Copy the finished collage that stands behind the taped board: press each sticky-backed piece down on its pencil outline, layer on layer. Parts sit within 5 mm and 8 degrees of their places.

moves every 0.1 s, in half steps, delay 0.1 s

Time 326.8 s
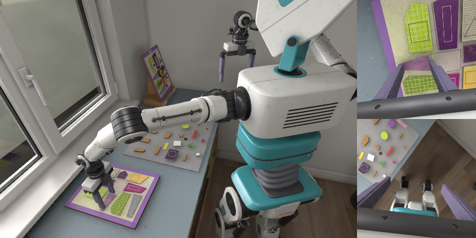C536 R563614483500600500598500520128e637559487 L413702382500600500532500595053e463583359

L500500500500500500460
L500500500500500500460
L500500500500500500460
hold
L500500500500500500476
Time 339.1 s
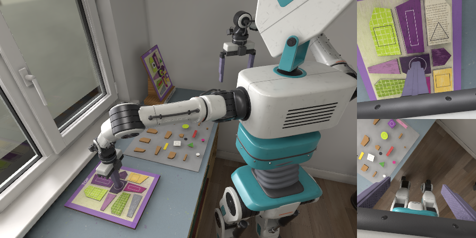C536 R563614483500600500598500520128e637559487 L420702401500600500531500595000e460583363

L545480544500496500540
L559488561500494500531
L569492572501492498500
L570494573501492498500e492510512
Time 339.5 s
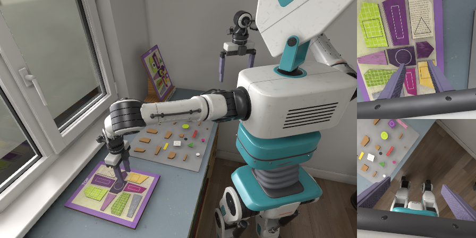C536 R563614483500600500598500520128e637559487 L429696410500600500528500596057e461579363

L571496571500492500500e489520518
L572498573500492500500
L572498573501494498500
L570500573501494498500
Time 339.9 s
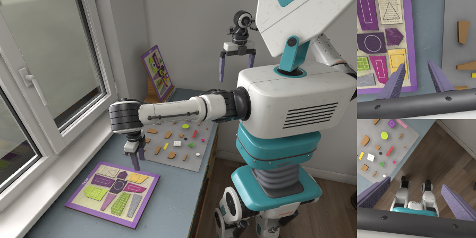C536 R563614483500600500598500520128e637559487 L446695426500600500522500598057e459583367

L570502573500492500500
L570502573500492500500
L572504573500492500500
L573506571500492500500
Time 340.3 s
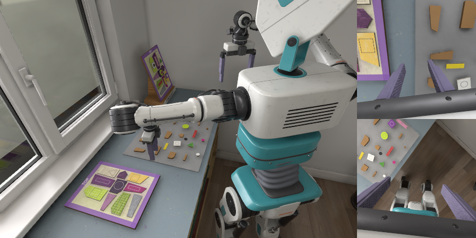C536 R563614483500600500598500520128e637559487 L461695442500600500517500599057e455592377

L571506571502492499500
L569506572502492499500
L567508570500494500500
L563508564500494500500e507542575
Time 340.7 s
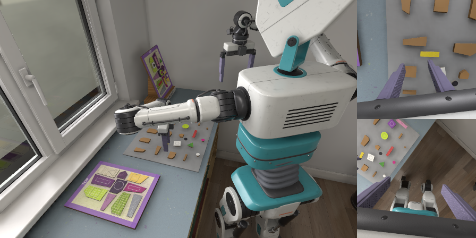C536 R563614483500600500598500520128e637559487 L478697458500600500511500599057e453604392

L549506548500494500500
L532502532
L516502515
hold
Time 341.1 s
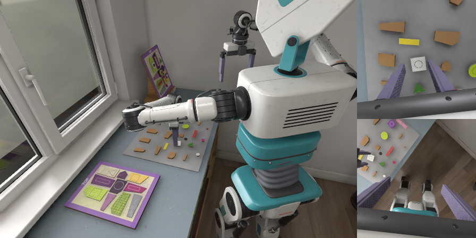C536 R563614483500600500598500520128e637559487 L489698469500600500507500600057e455611405

L500500500
hold
L500502500
L500514500
L500524500
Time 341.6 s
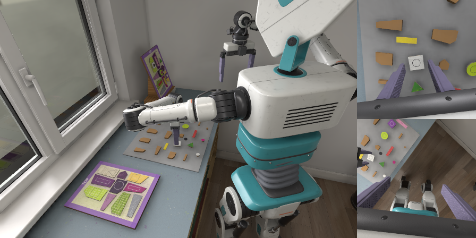C536 R563614483500600500598500520128e637559487 L489698470500600500507500600057e455612406

L500526500
L500524500
L500516500
L500508500
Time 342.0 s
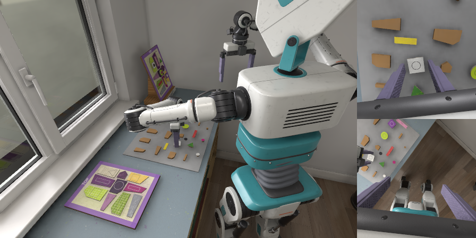C536 R563614483500600500598500520128e637559487 L489704470500600500507500600057e456614407

hold
hold
L500500500500500500479
hold
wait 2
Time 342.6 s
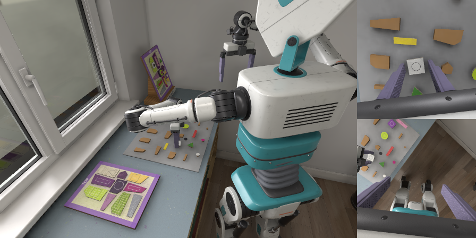C536 R563614483500600500598500520128e637559487 L489705470500600500507500600057e456614407

hold
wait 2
L501500498500500500495
hold
L500500500
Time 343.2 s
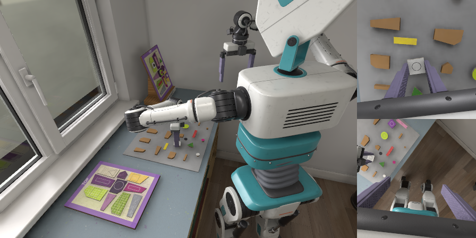C536 R563614483500600500598500520128e637559487 L489705470500600500507500600039e456614407

hold
L500496500500500500506
L500482500
L496468499
L486464490500502500500
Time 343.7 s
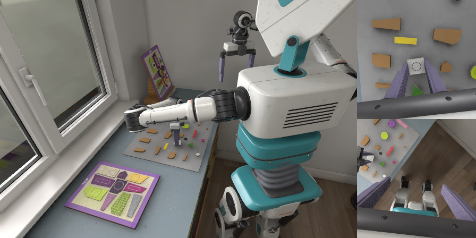C536 R563614483500600500598500520128e637559487 L489702470500600500507500600039e455613406

L475466478
L453470461500504500500
L435472446500506500500
L425474436500506500500
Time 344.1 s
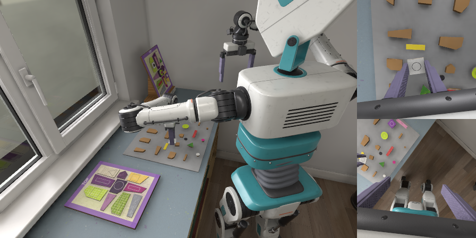C536 R563614483500600500598500520128e637559487 L481695463500600501510499600039e453607399

L423474434498506499500
L423478434498506499500
L421482435500504500500
L419486435500504500500
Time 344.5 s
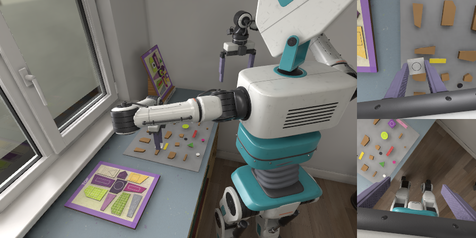C536 R563614483500600500598500520128e637559487 L464689449500600500514500599039e454595381

L420490433500506500500
L420494433499506502500e518470451
L420498433499506502500e518476461
L420502433500506500500e515480469
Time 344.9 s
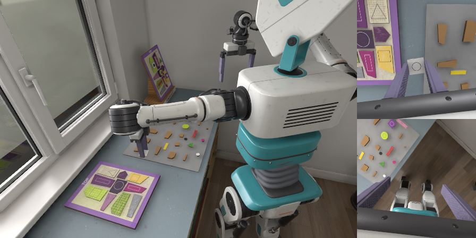C536 R563614483500600500598500520128e638559487 L446687434500600501518499598039e458585369

L420506433498506499500
L421510435500506500500
L422516433499506502500
L422520433499506502500
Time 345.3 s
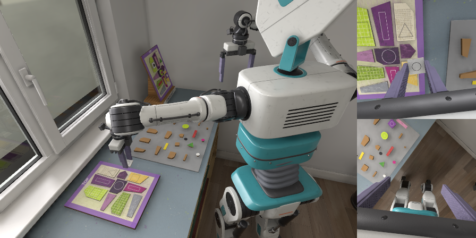C536 R563614483500600500598500520128e638559487 L428689419501600501522499597039e460582364

L423522434499506502500
L423524436499506502500
L423528436500506500500
L426528439500506500500
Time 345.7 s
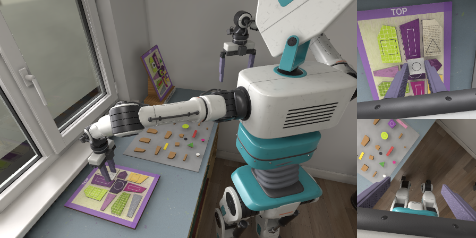C536 R563614483500600500598500520128e638559487 L411694404501600501526499596039e459584365

L433526445499506502500
L448520458
L463514470499504502500
L480508484
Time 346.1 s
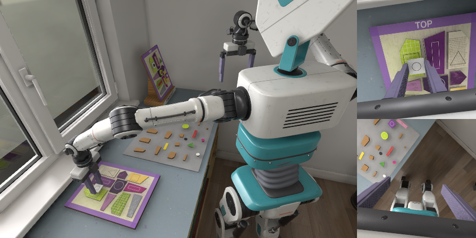C536 R563614483500600500598500520128e638559487 L397699393501600501530499595039e456590371

hold
hold
hold
L500508500499498502500
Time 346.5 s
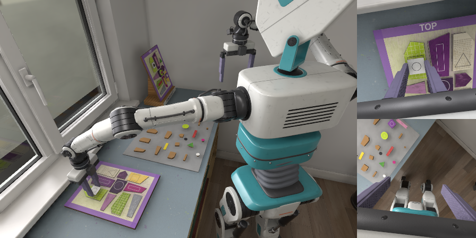C536 R563614483500600500598500520128e638559487 L396700392500600501531499595039e456592373

L501516498
L501518498
L500514500
L500508500
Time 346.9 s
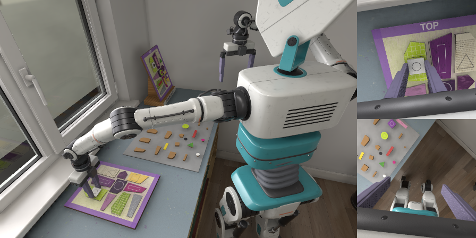C536 R563614483500600500598500520128e637559487 L396703392500600501530500595039e455593374

L500504500498500499510
L500502500498500499505
L500502500500500500500
hold
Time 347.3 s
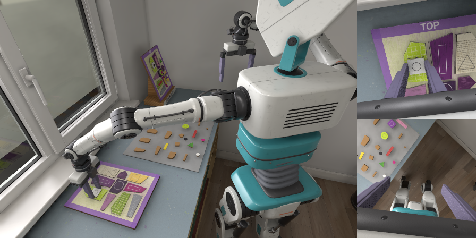C536 R563614483500600500598500520128e637559487 L396704392500600500530500595039e455594375

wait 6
L499502502
hold
hold
L499492502
L499484502
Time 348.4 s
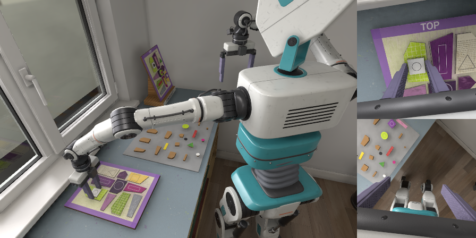C536 R563614483500600500598500520128e637559487 L396704392500600500530500595044e455594375

L500486500
hold
hold
L500500500500500500460
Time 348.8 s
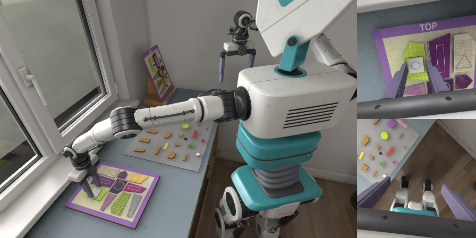C536 R563614483500600500598500520128e637559487 L396702392500600500530500595044e456592373

L500500500500500500460
L500500500500500500460
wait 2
L500500500500500500475
hold
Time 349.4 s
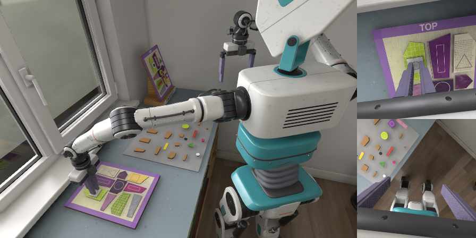C536 R563614483500600500598500520128e637559487 L396702392500600500530500595004e456592373

hold
hold
L500506500
L500512500
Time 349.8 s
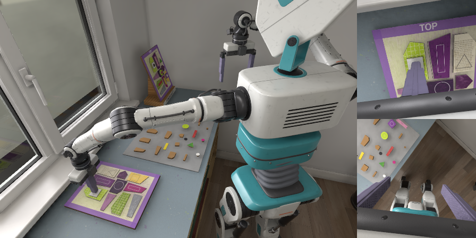C536 R563614483500600500598500520128e637559487 L396702392500600500530500595000e456592373

L498516499
L498516499
L498518499
hold
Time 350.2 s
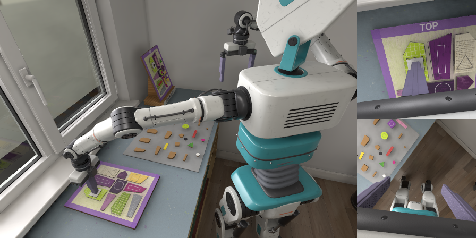C536 R564614483500600500598500520128e638559487 L396703392500600500530500595000e455594375

hold
L498500499
L501484502500500500540
L513472514500500500540e508484473
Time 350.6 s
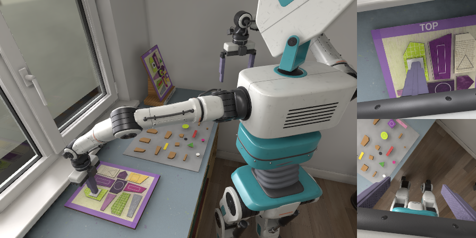C536 R564614483500600500598500520128e638559487 L396703392500600500530500595000e455593374

L528468527500500500540e511482468
L544478550500500500540
L558490565500500500540
L566496573500502500527
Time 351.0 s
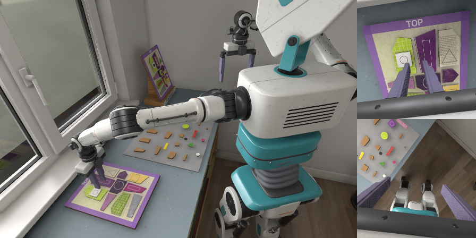C536 R563614483500600500598500520128e637559487 L403697401500600500530500595043e457589369

L569496576
L571496577
L569496576
L569498576501502498500
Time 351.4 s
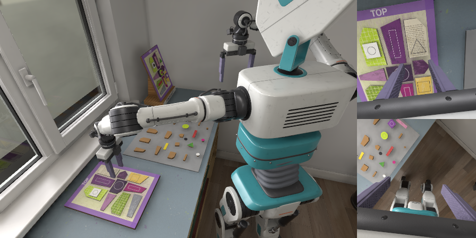C536 R563614483500600500598500520128e637559487 L419696417499600500531500595059e458587368

L569498576
L569498576
L571498577
L571500577
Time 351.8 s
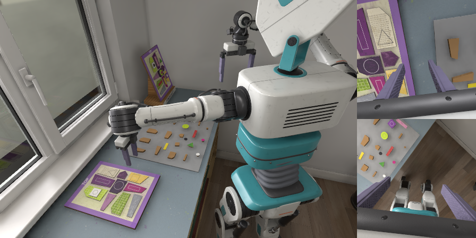C536 R563614483500600500598500520128e637559487 L432696432500600500532500595059e456589373

L569500576500502500500
L569500576
L569500576
L569502576
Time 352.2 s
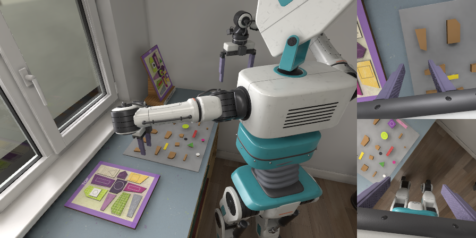C536 R563614483500600500598500520128e637559487 L450695452500600500533501595059e453596382

L569502576
L569502576501502498500
L569502576e505530574
L569504576502502501500
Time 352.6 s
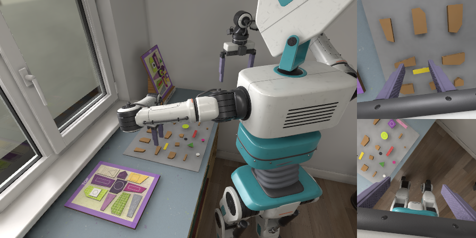C536 R563614483500600500598500520128e637559487 L466696469500600500533500594059e453605396

L569504576
L570504575
L567504576
L569504576500502500500
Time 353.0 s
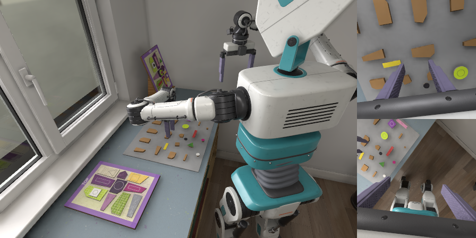C536 R563614483500600500598500520128e637559487 L482697486500600500534500594059e457612414

L569506576
L566506573
L560504565
L546504549
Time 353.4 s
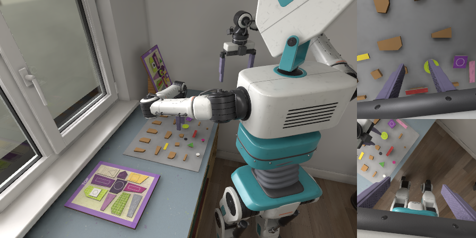C536 R563614483500600500598500520128e637559487 L497698503500600500535500594059e466617433

L532502534502502501500
L515500519
hold
hold
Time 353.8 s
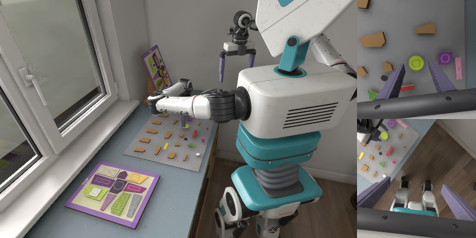C536 R563614483500600500598500520128e637559487 L503698509500600500536500593059e472619441

hold
hold
L500514500
L500526500
